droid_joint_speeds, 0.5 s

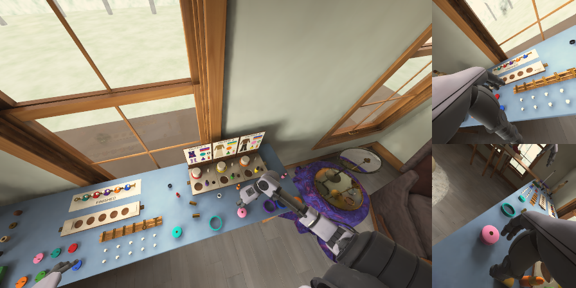R joints -19 30 107 64 -76 -77, 289 -308 56, 0 -1 -100, 19 98 0, 63, tips 15 7 124, 24 86 126, 5 86 126, -11 40 66, -27 38 60. L joints -13 43 124 28 -68 24, 430 400 239, 0 0 -100, -100 0 0, 96, tips 15 12 123, 26 -105 124, 5 -106 125, -16 -106 122, -40 -102 103. Torso joints 584. Base. Camera 219 -43 908, 47 -35 -81, -59 -81 0

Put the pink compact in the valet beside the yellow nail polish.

[-0.09, -0.25, 0.10, -0.24, -0.05, -0.01, 0.34, 0.000, 0.000, 0.000, 0.000, 0.000, 0.000, 0.000, 0.000, 0.000, 0.000, 0.000, 0.000, 0.000, 0.000, 0.000, 0.00, 0.01, 0.00, 0.00, 0.00, 0.00, 0.00, 0.000, 0.000, 0.000, 0.000, 0.000, 0.000, 0.000, 0.000, 0.000, 0.000, 0.000, 0.000, 0.000, 0.000, 0.000, 0.000, 0.000, 0.000, 0.000]
